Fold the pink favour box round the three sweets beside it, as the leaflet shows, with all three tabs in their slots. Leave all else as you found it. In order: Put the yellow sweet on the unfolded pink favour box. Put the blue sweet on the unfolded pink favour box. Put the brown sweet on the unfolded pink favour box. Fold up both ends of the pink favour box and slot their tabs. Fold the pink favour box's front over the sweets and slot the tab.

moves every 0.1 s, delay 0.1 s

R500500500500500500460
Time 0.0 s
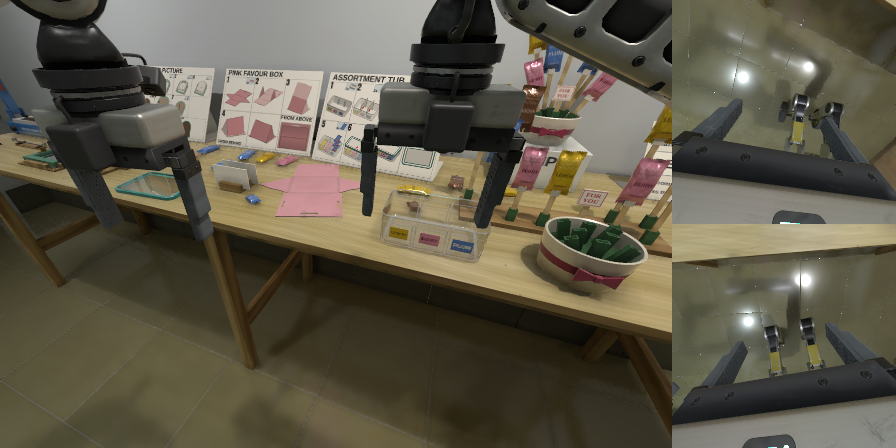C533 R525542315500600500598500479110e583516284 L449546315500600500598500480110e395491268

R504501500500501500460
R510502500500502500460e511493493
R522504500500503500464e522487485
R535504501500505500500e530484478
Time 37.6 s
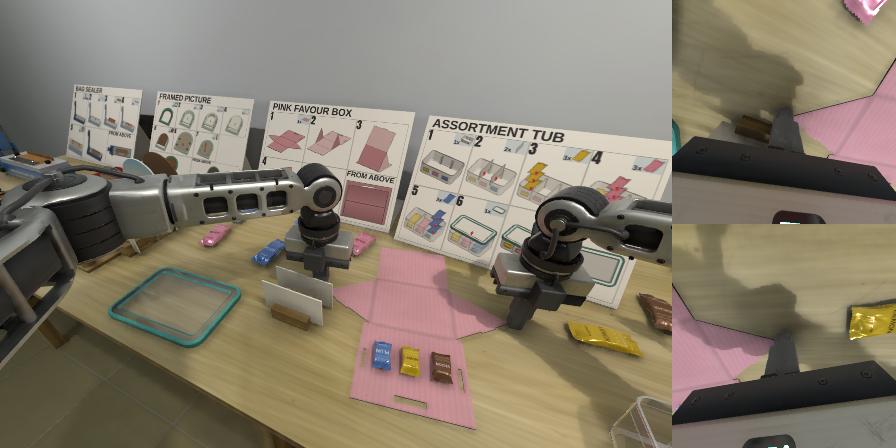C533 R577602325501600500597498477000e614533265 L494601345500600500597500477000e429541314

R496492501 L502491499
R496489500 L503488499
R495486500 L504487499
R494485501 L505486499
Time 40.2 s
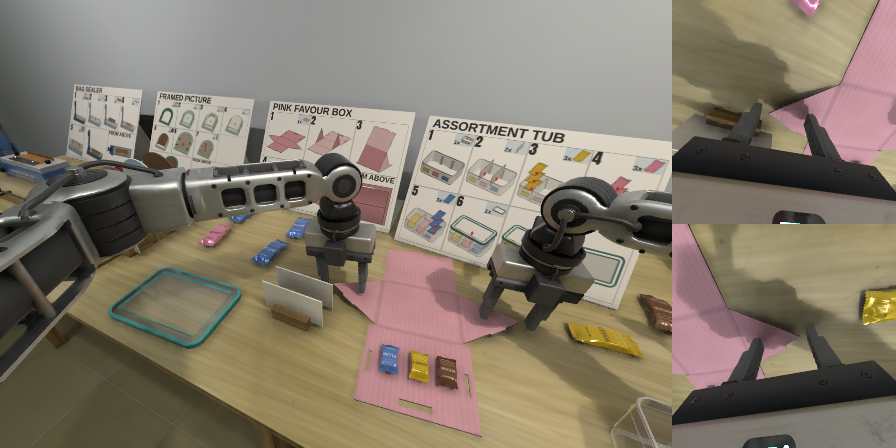C533 R571599324494600501596506473061e614533264 L505599342506600498596494474060e435541315

R494502502 L506502498
R494493501 L506493499
R495486501 L505485499
R494482502500500499500 L506481498
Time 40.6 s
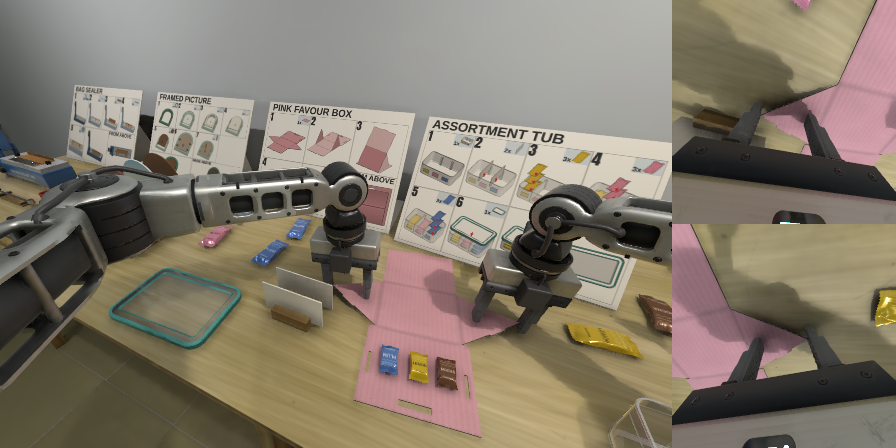C533 R569599324494600501596506473061e613533265 L507599341506600498596494474060e437541315

R492481502 L508481498500500501500
R489480503500500499500 L511481497501500502500
R487481503500500498500 L513481496501500502500
R485483504499500498500 L515483496500500502500
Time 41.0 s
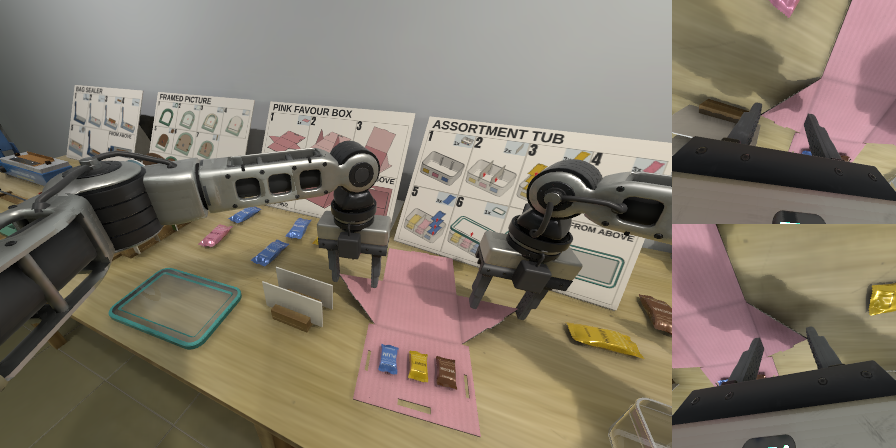C533 R565590326496600501596504473061e610528268 L511590340504600499596496474060e442536316

R483484505499500498500 L517484496500500502500
R481487505499500498500 L519487495501500502500e522487500
R481490505499500498460 L519489495501500502460e521489499
R486493505500500499460 L515492496500500501460
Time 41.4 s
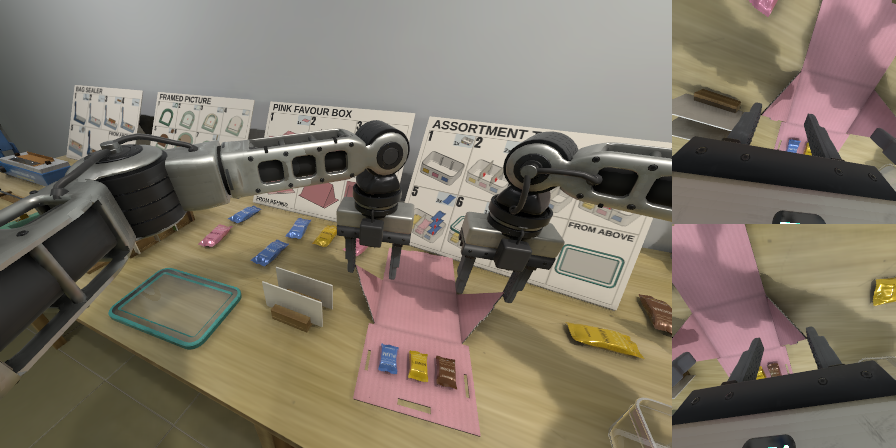C533 R557584328499600500596501473061e604525274 L519583338501600500596499474059e451532316

R491496504499500500464 L509496498499500501470
R496505504495500501500 L504506501495500502500
R499514505489500503500 L503514504489500503500
R501520506485500504500 L503520506485500504500
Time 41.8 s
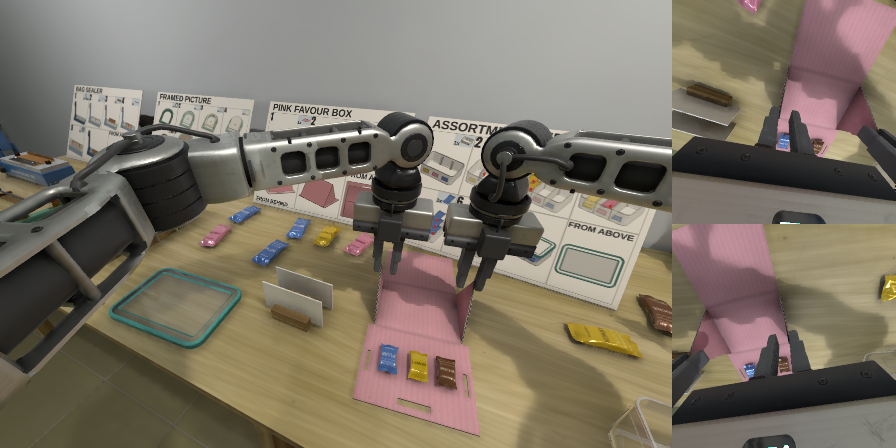C533 R554584330499600495596500473016e600527278 L522584338498600495596500474016e457533315

R502521507484500504500 L502521507484500504500
R502519507485500504500 L502519507485500504500
R501514506487500504500 L501514506487500504500
R501508503492500503500 L501508503492500502500
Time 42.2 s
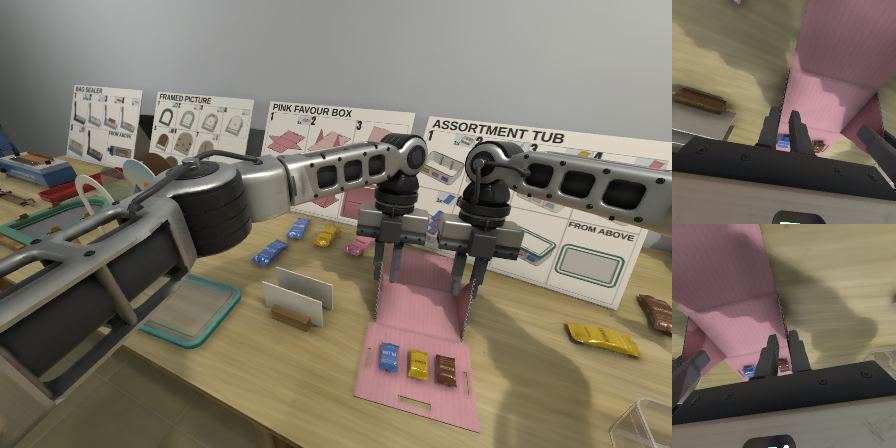C533 R555592332493596472596500473016e590534284 L523592341492596471596500474016e473539311

hold
hold
hold
R502500500500500500497 L498499501500500500497
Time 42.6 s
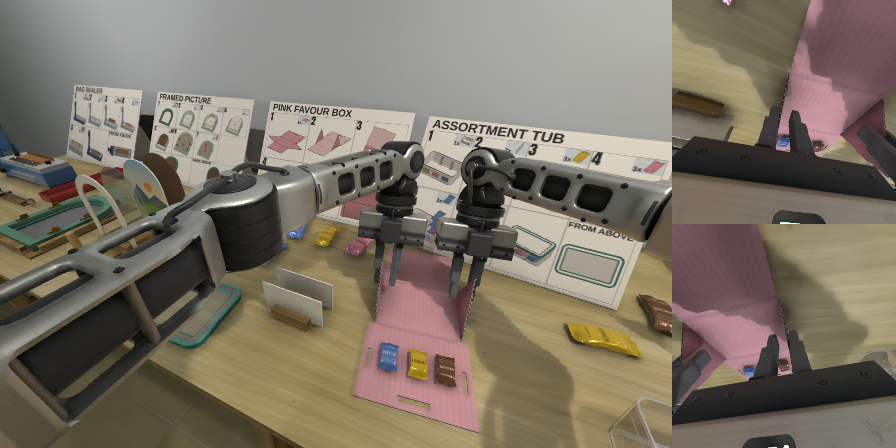C533 R555593333491594467596500473016e589535285 L523593341491594467596500474016e475539310

R504500499 L496499501
R503500499500500500497 L497500501500500500497
hold
R500500500500500500497 L500500500500500500497
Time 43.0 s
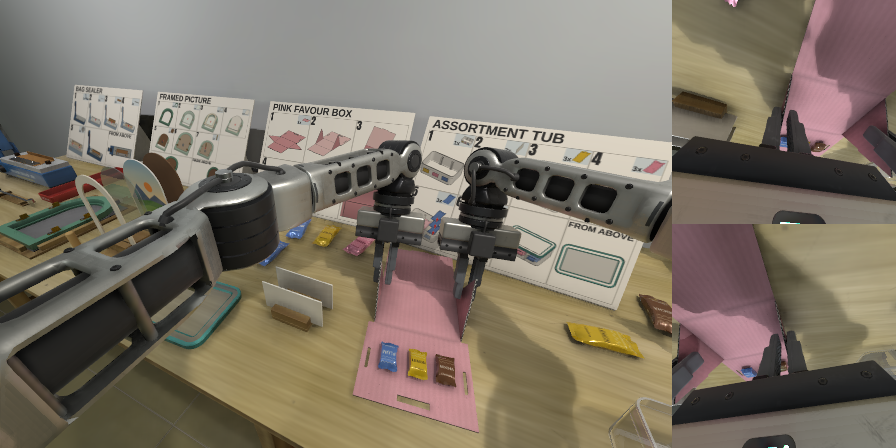C533 R556593332491594467596500473010e590535285 L522593342491594467596500473010e474539311

hold
R500500500500500500497 L500500500500500500497
hold
hold
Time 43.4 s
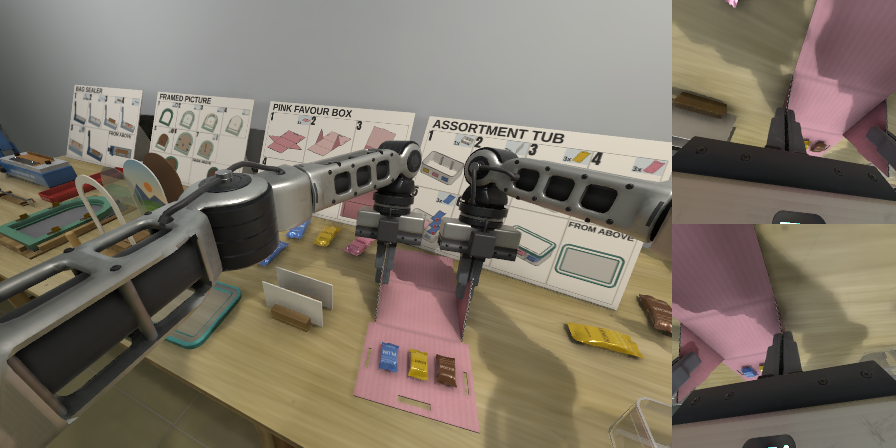C533 R556593332491594467596500473002e590535285 L522593341491594467596500473002e474539311

R499498499504500498500 L499498500504500499500
R499496499508501497500 L499495499508501498500
R499493500512501496507 L499493499513500497507
R500492501515500496500e519483486 L499491500516500496500
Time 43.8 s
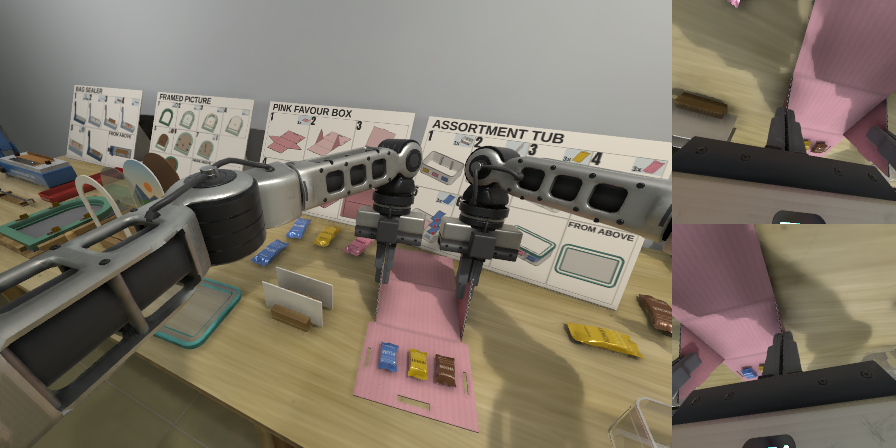C533 R556592332493596472596500473002e592533283 L522592341492596472596500472002e469539313

R501491502517500495500e518484486 L500491501517500495500e468487507
R501491503518500495500 L501491503517500495500
R502491505518500495500 L501492504517500495500
R502492506517500495500 L501492505518500495500
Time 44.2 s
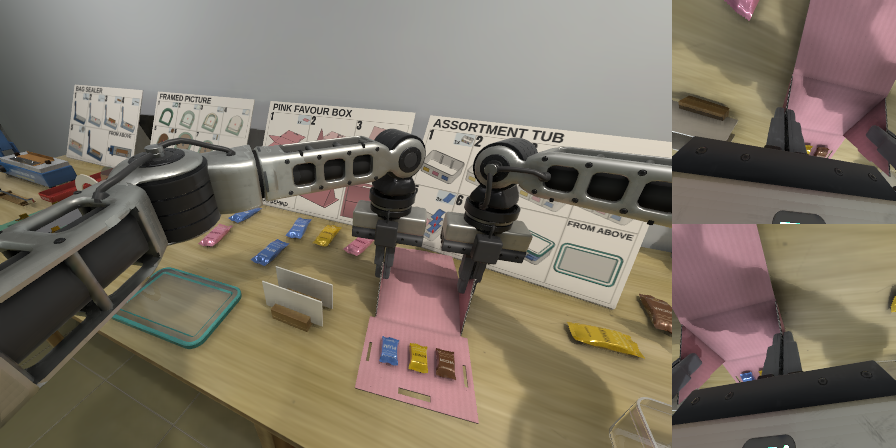C533 R556589333499600496596500472003e600527278 L522588342499600496596500473002e456534315

R502493506517500495500 L501493506518500495500
R502493506518500495500 L502494506518500496500
R502494505518500495500 L502494505517500496500
R501495504517500495500 L501495504517500496500
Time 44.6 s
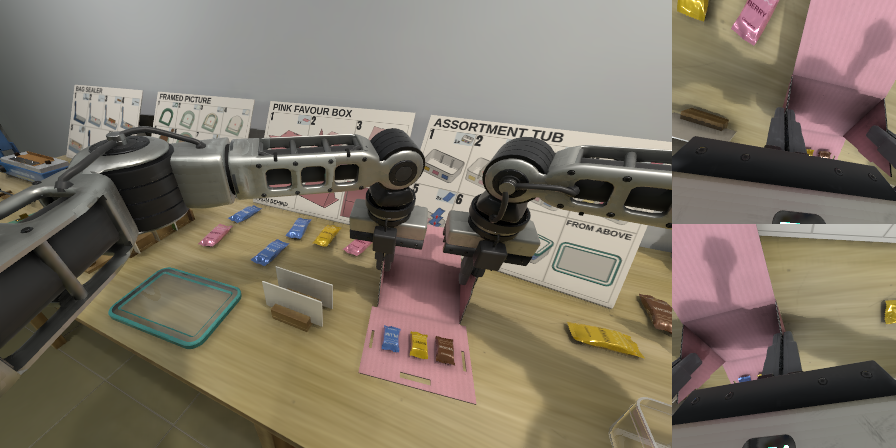C533 R556585335506597522596500473003e604524273 L523585344506597522596500473002e449531316

R501496504517500495500 L500496503517500495500
R501497503517500495500 L500497502517500495500
R501498500517500495500 L500498500517500496500e492495499
R500498498517501495500e504499496 L500498499517500496500
